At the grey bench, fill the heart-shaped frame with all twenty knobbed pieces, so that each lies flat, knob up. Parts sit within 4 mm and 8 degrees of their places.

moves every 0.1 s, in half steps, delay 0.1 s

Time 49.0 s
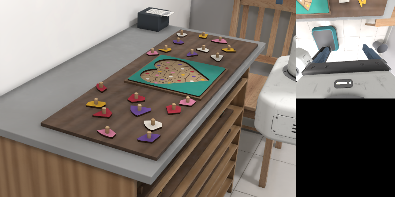C526 R614591631500600499539501592110e611475557

hold
R492502497
R482506495
R459514486
R434524480500502500500
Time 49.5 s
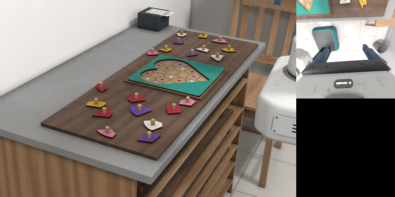C526 R611592630500600499540501592110e610475557

R406534470
R385542466502502501500
R373546462502502501500
R370548460
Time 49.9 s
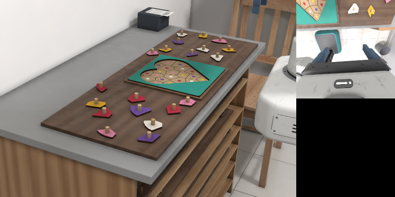C526 R595598625501600500541500591110e604475558

R368548459499502502500
R367548458499504502500
R368546459
R368546459
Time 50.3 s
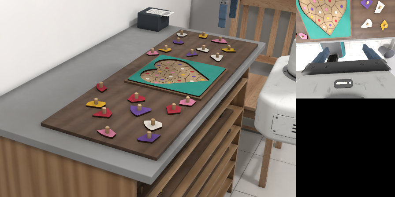C526 R566608616501600500543500590110e593478561

R379544464501502503500
R394538467
R422528476
R448518484499502502500
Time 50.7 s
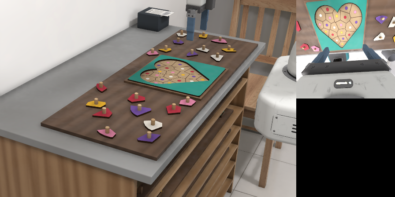C526 R543617609501600500544499590110e579483563

R473508494
R489504498
hold
hold
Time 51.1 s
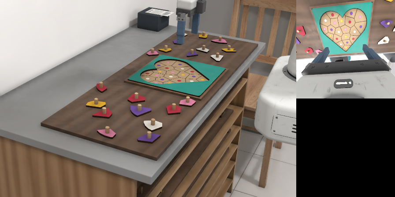C526 R538619608500600500544500590110e574485564

R498498499500500500460
R496498492500500500460
R490498479500500500460
R479500459
R469500438500500500460
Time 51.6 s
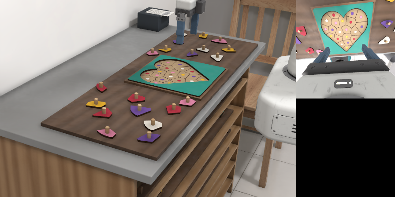C526 R537618606500600500545500590100e574485563

R458500416500500500460
R450500403500500500460
R447500396499498502460
R446500394499498502460
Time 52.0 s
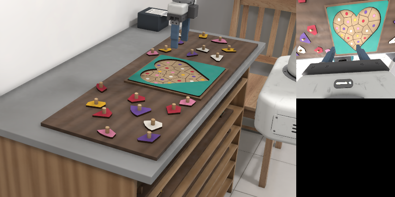C526 R529618591500600500545500589063e570483556

R446500394499500502466
R447498396
R454500408
R462500424
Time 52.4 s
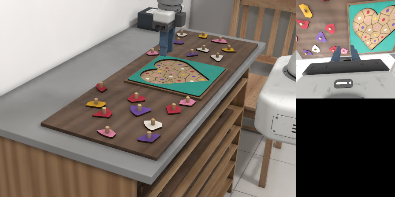C526 R520619573500600501544500590031e565482545

R474500446
R482498466
R491498484
hold
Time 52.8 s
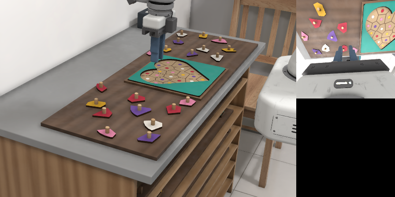C526 R513618558500600501544500590020e562482539

hold
hold
R500504500
R500518500e499518502
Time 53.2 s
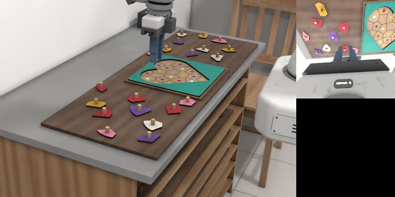C526 R512618558500600500544500590020e562482539

R500534500e499536502
R500550500e496548502
R500554500e493550503
R500552500e496548502
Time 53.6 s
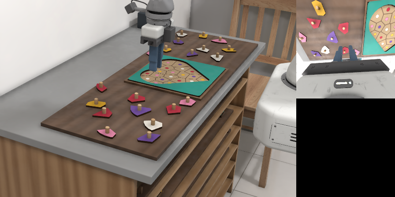C526 R512626558500600500544500590020e561488539

R502546501e500546500
R502542501e500544500
R500536500e504540498
R500522500e509530497
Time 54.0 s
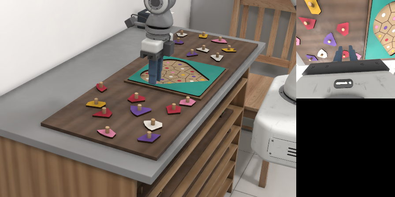C526 R512636558500600500544500590020e561497540

hold
hold
hold
hold
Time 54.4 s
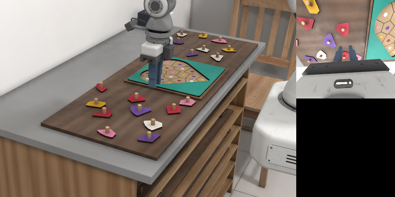C526 R512637558500600500544500590020e562501539

hold
R493500488
R484502474
R469504450
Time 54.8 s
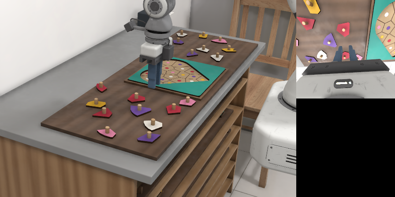C526 R512637557500600500544500590020e562501539

R456506429500502500500
R439508405
R428510388498502499500
R422510380498502499500
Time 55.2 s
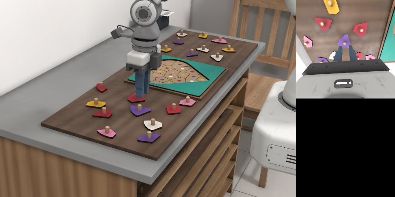C526 R502639542500600501545500589020e556503533

R424510381
R434510395
R444508411499502502500
R459504439
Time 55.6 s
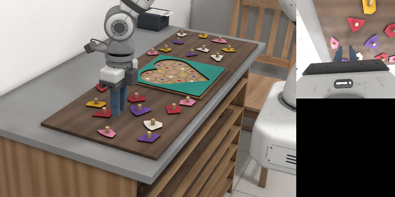C526 R488641519501600501546499589020e547509521

R475502462
R488502482
R497502493498500499500
hold
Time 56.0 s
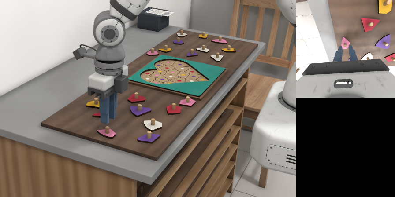C526 R483642512500600500547500588020e544512516

hold
hold
R500512500
R497524501
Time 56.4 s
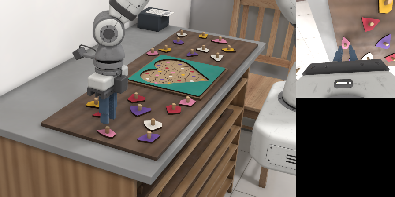C526 R483642512501600500547500588020e544512516

R497534501
R500534500500500500489
R503524499
R500510500
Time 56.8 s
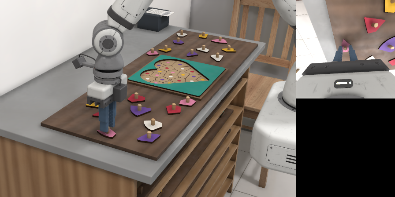C526 R483648512501600500547500588020e540515516

hold
R500500500
R500500500500500500497
hold
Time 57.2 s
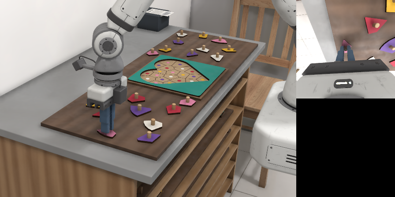C526 R483649512501600500547500588009e540516516

hold
R502488501
R502476501
R502460504
R505454511
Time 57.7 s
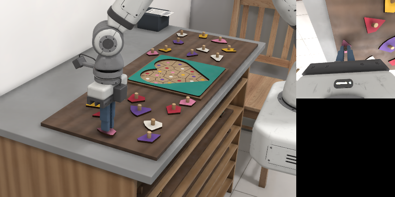C526 R483647512501600500547500588009e541515516

R511462529500496500500
R522478553500492500500
R533492583500488500500
R544496607500486500500
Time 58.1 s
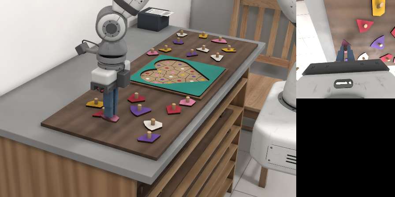C526 R485640518501600500544500590009e546510520

R549500623502484501500
R552500630502484501500
R553500632503482499500
R554500634501482498500
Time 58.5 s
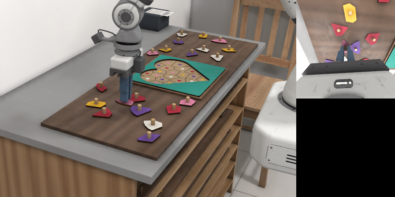C526 R494639541500600500535500594009e551507531

R553500632501482498500
R553500632501482498500
R552498630503482499500
R549500623502484501500
